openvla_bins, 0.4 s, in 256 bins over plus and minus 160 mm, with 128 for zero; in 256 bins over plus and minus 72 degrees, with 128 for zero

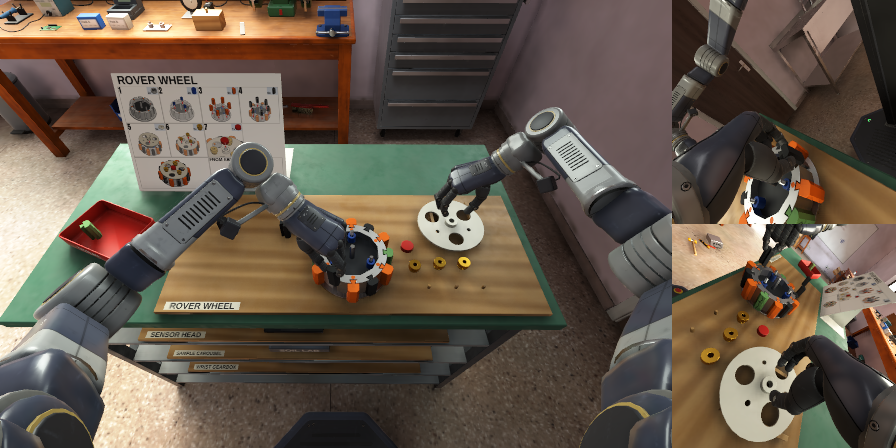R 285 -34 728, -1 61 79, -100 -1 -1, 38, tips 15 20 125, 24 73 125, 6 73 125, -10 40 66, -21 39 59. L -12 84 593, 21 67 71, -83 -26 49, 6, tips 17 -36 124, 16 -68 125, 7 -45 63, -10 -43 56, -22 -42 51. Base. Head 0 52. Camera 638, 0 -61 -79

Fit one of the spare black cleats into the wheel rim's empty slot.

128 128 128 128 128 128 100 128 128 128 128 128 128 128 128 128 128 128 128 128 128 128 123 127 131 128 128 128 0 127 128 128 128 128 128 128 128 128 128 128 128 128 128 128 128 128 128 128 128
